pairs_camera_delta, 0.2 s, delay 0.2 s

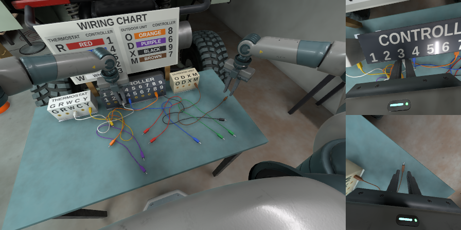R 302 -127 784, 0 58 81, 73 56 -40, 26. L -268 -74 769, -2 53 85, 95 -25 18, 12. Base. Camera 634, 0 -58 -82

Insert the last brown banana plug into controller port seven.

R: position x=+0 y=+28 z=+44 rotation rx=+0.0 ry=+0.4 rz=+0.7 | L: position x=-2 y=-5 z=+3 rotation rx=+1.2 ry=-0.1 rz=+0.1 grip=-12 | base forward=+0 left=+0 turn_left=+0.0
